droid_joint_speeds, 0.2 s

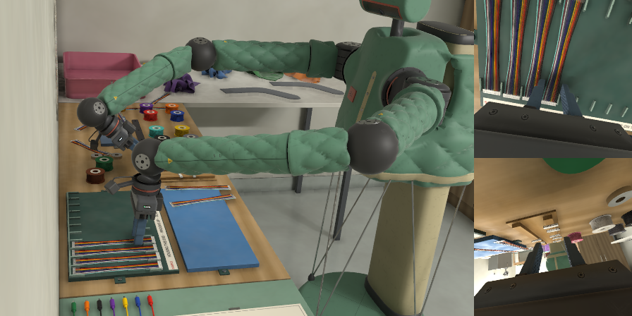R joints 91 14 -106 58 -46 113 -134, 839 -34 845, -77 1 -64, -1 -100 0, 43. L joints 96 50 -108 84 91 -71 34, 912 403 806, 12 0 -99, 0 -100 0, 32. Torso joints 553. Base. Camera 1077 1687 1545, -28 -89 -37, -96 26 9

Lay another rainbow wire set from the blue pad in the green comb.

[0.01, 0.01, 0.00, 0.01, 0.00, 0.00, 0.00, 0.61, 0.17, 0.04, -0.02, 0.10, 0.07, -0.12, 0.04, 0.71, -0.004, 0.000, 0.000, 0.00]
